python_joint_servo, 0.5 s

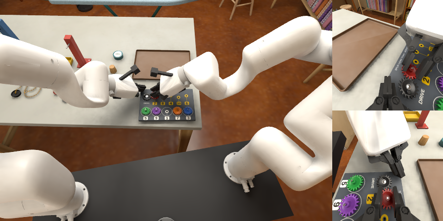R joints 118 -41 -90 155 25 -3 -86, 414 -50 55, 15 72 -68, 98 -20 0, 21. L joints 1 9 32 138 109 24 -140, 451 17 45, 27 -71 -65, -94 -35 0, 0. Camera -37 -12 689, 48 -9 -87, -18 -98 0
right.servo_j([2.052, -0.724, -1.571, 2.705, 0.429, -0.056, -1.507])
right.gripper.move(0.021)
left.servo_j([0.025, 0.163, 0.566, 2.413, 1.907, 0.424, -2.440])
left.gripper.move(0.000)

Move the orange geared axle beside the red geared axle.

right.servo_j([1.954, -0.680, -1.461, 2.709, 0.435, 0.007, -1.461])
right.gripper.move(0.022)
left.servo_j([0.027, 0.171, 0.566, 2.411, 1.912, 0.420, -2.448])
